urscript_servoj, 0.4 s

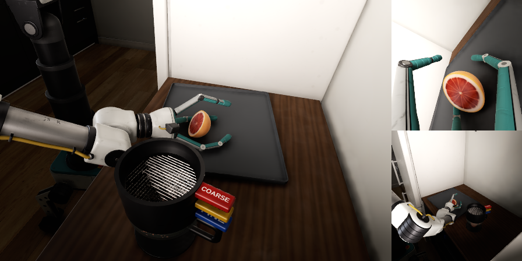R joints 16 62 -56 88 -120 -26 -1, 597 -257 47, 90 41 -14, -13 -5 -99, 87, tips 0 -50 199, 43 25 200, -43 25 199. Torso joints 426. Base. Camera 541 -793 440, -2 77 -63, 100 7 5
servoj([0.2832, 1.0877, -0.9728, 1.5358, -2.0925, -0.4612, -0.0213])
rq_move(129)
set_thumb([0.000, -0.050, 0.199])
set_index([0.043, 0.025, 0.200])
set_middle([-0.043, 0.025, 0.199])
set_torso([0.426])
set_base([0.000, 0.000, 0.0000])

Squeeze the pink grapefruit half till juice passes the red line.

servoj([0.2560, 1.1165, -0.9642, 1.5648, -2.0738, -0.4756, -0.0349])
set_base([0.000, 0.000, 0.0001])
